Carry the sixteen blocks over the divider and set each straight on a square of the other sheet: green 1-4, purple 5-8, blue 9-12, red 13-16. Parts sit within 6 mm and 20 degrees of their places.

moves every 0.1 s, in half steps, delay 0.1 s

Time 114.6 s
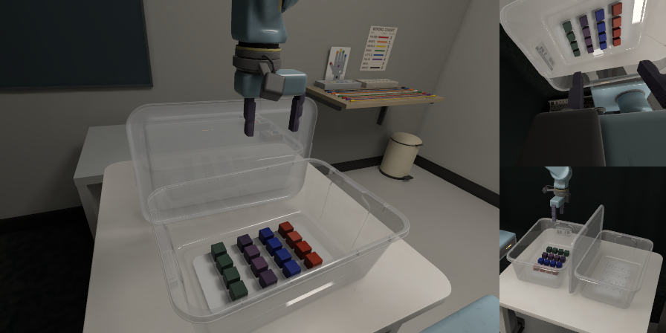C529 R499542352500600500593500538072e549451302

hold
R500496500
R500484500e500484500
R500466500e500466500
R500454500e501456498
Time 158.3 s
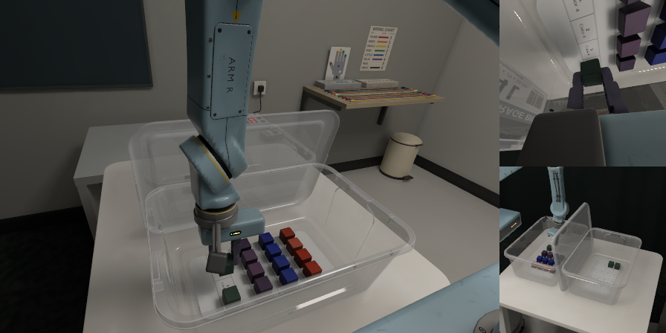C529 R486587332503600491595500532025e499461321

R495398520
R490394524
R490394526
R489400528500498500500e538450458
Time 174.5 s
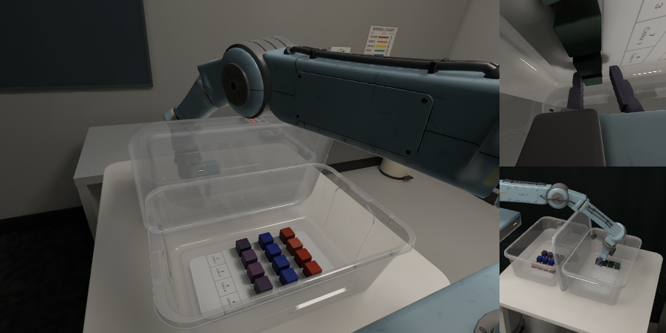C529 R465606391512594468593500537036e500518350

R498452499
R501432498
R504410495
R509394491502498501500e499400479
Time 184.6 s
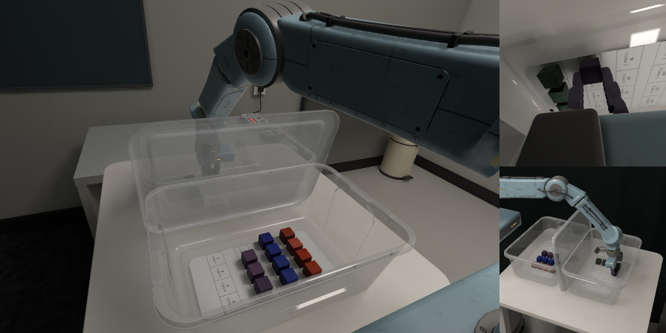C529 R470606419493599516592500538025e504509352

hold
hold
hold
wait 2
R498488499
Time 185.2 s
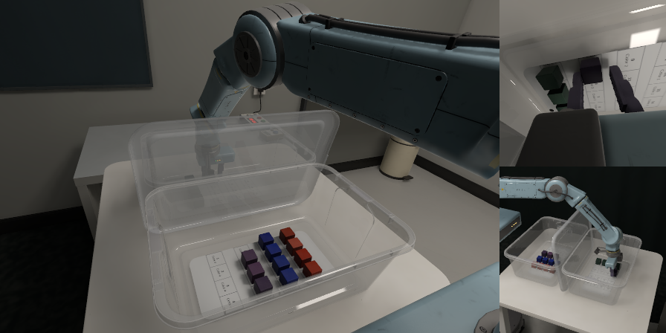C529 R470606419493599516592500538036e504509352

R496474498
R497452496
R501432494
R505410485
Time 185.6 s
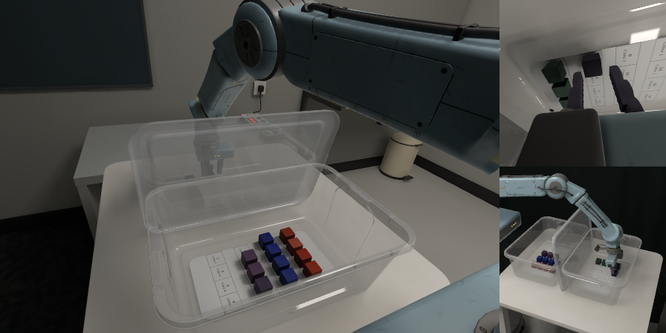C529 R469599418493599516592500538036e504500351

R508398475
R511394468
R514394462498500499500
R516396457
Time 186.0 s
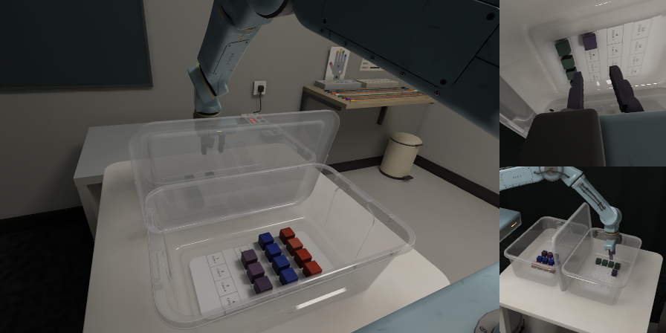C529 R472574412493599516593501538036e507478343

R518400453496500498500
R520402445e514412443
R522406440497500496500
R524414432496500498500
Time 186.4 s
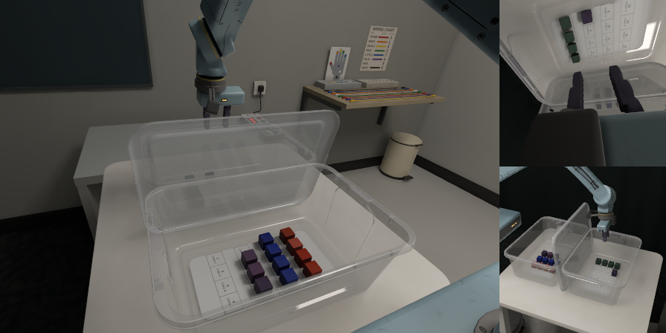C529 R475555402493599514593501538036e510459332

R529418427495500497500
R532428420
R533436414495498497500
R536448407495498497500
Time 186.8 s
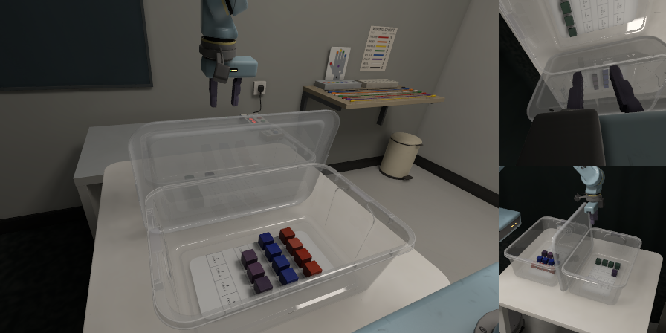C529 R483537383495599511593501538036e518442317

R539460401495500497500
R538486398495500497500
R538516403495500496500
R534552416495500496500
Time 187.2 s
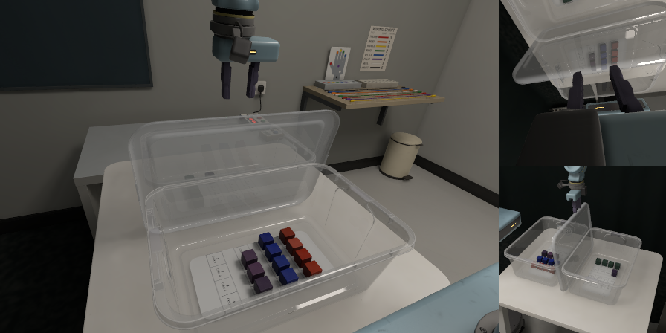C529 R490533364496600509593501538036e526432304

R526580433495500497500
R518600453
R513608464496500498500
R510608469496500498500
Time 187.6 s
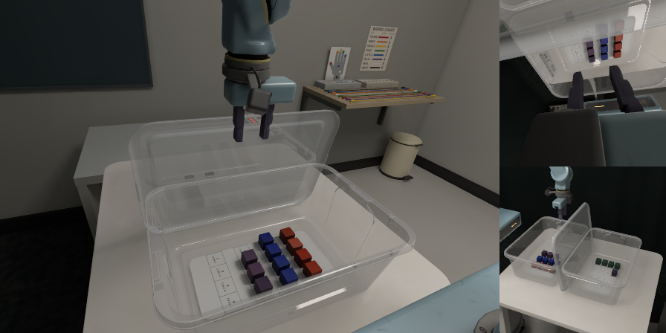C529 R495551351498600506593500538036e521436308

R510610474
R509610478498500499500
R508610479
R505602485
